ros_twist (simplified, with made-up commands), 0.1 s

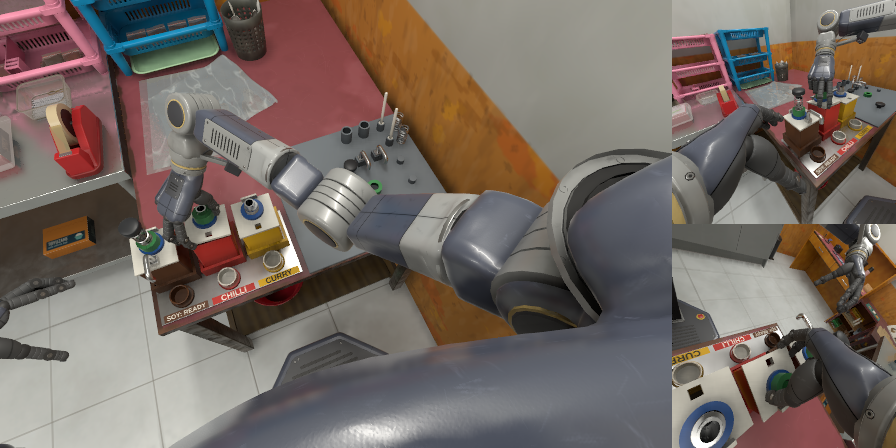R 466 131 149, -2 -1 -100, -57 82 0, 68, tips 16 6 125, 32 89 125, 4 89 125, -10 40 59, -21 39 54. L 348 374 192, 4 -61 -79, -92 28 -26, 96, tips 15 12 123, 21 -106 124, 4 -106 125, -13 -107 122, -28 -104 102. Base. Head -22 64. Camera 86 -21 764, 41 -16 -90, -37 -93 0

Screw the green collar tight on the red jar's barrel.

right_twist: {linear: {x: -0.007, y: 0.004, z: -0.006}, angular: {x: -0.04, y: 0.03, z: -1.01}}
right_gripper: {position: 0.018}
right_thumb: {thumb_x: 0.000, thumb_y: 0.000, thumb_z: 0.000}
right_index: {index_x: 0.000, index_y: 0.000, index_z: 0.000}
right_middle: {middle_x: 0.000, middle_y: 0.000, middle_z: 0.000}
right_ring: {ring_x: 0.000, ring_y: 0.000, ring_z: 0.000}
right_little: {little_x: 0.000, little_y: 0.000, little_z: 0.000}
left_twist: {linear: {x: -0.005, y: -0.001, z: 0.002}, angular: {x: 0.00, y: 0.00, z: 0.00}}
left_gripper: {position: 0.096}
left_thumb: {thumb_x: 0.000, thumb_y: 0.000, thumb_z: 0.000}
left_index: {index_x: 0.000, index_y: 0.000, index_z: 0.000}
left_middle: {middle_x: 0.000, middle_y: 0.000, middle_z: 0.000}
left_ring: {ring_x: 0.000, ring_y: 0.000, ring_z: 0.000}
left_little: {little_x: 0.000, little_y: 0.000, little_z: 0.000}
cmd_vel: {linear: {x: 0.000, y: 0.000}, angular: {z: 0.00}}
head: {pan: 0.00, tilt: 0.00}
